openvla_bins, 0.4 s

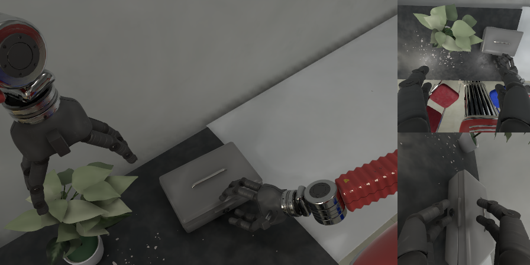R 85 186 836, -78 16 61, -37 -90 -22, 50, tips 18 -34 147, 18 33 147, -18 33 146, -18 -33 146. L -181 64 512, 11 63 77, 83 -48 29, 126, tips 18 74 147, 18 -74 147, -18 -74 147, -18 74 147. Camera 860, -10 -63 -77

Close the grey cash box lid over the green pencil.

116 85 96 91 146 119 139 128 125 128 128 132 128 128 131 128 128 124 128 128 128 128 128 128 128 255 128 128 128 128 128 128 128 128 128 128 128 128
